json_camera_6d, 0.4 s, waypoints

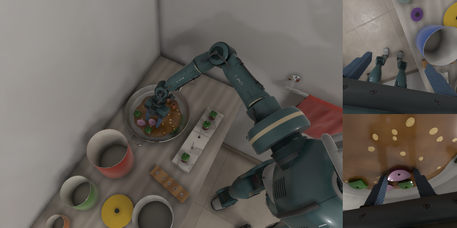R -93 38 1175, -26 70 67, 80 55 -26, 53. L 22 422 661, 0 46 89, -42 -81 41, 110. Base. Camera 1083, 1 -46 -89
{"right": {"position": [-0.093, 0.038, 1.175], "rotation": [0.547, -0.460, 0.699, 0.795, 0.547, -0.262], "gripper": 0.053}, "left": {"position": [0.022, 0.422, 0.661], "rotation": [-0.906, 0.374, -0.197, -0.423, -0.807, 0.413], "gripper": 0.110}, "base": [0.000, 0.000, 0.000]}

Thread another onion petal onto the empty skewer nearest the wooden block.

{"right": {"position": [-0.093, 0.037, 1.174], "rotation": [0.547, -0.460, 0.699, 0.795, 0.547, -0.262], "gripper": 0.046}, "left": {"position": [0.022, 0.422, 0.661], "rotation": [-0.906, 0.374, -0.197, -0.423, -0.807, 0.413], "gripper": 0.110}, "base": [0.000, 0.000, 0.000]}
